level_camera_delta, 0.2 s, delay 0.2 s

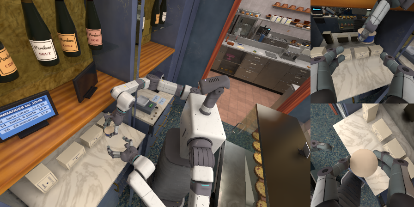R -174 718 512, -40 88 -27, -56 0 83, 48, tips 0 -31 145, 12 32 146, -12 37 147. L -112 735 446, -70 28 66, 69 0 73, 86, tips 0 52 145, 12 -50 146, -12 -50 146. Camera 2013, 10 66 74, 99 -15 0

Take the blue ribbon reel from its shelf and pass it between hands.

R501518496499498500485t500510498i500495499m500488499 L500500500500500500501t500501500i500499499m500499499
